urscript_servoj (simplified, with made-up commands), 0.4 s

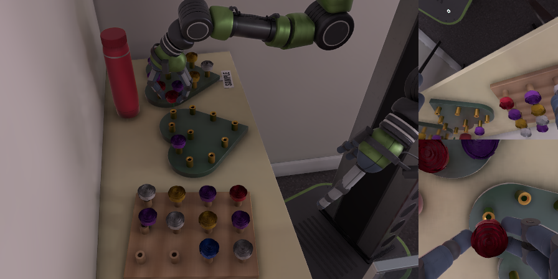R joints 15 -10 115 -14 -68 -160, 440 -345 99, 0 0 -100, -82 57 0, 27, tips 0 -23 145, 12 22 146, -12 22 146. L joints -28 -42 143 -25 -62 -109, 298 118 165, 21 -37 -91, 86 50 0, 126, tips 0 75 145, 12 -74 147, -12 -74 147. Torso joints 681. Base. Camera 746 409 744, -34 -61 -71, -87 49 0
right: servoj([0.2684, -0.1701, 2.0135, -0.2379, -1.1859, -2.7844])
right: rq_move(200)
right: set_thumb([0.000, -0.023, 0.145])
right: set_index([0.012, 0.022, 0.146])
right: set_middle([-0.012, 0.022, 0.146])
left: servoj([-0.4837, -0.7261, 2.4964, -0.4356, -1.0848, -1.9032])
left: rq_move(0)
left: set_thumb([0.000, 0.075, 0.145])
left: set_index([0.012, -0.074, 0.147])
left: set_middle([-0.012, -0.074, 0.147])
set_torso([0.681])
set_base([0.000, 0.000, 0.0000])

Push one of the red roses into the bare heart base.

right: servoj([0.2698, -0.1720, 1.9900, -0.2394, -1.1610, -2.7792])
right: rq_move(230)
right: set_thumb([0.000, -0.019, 0.144])
right: set_index([0.012, 0.019, 0.145])
right: set_middle([-0.012, 0.019, 0.145])
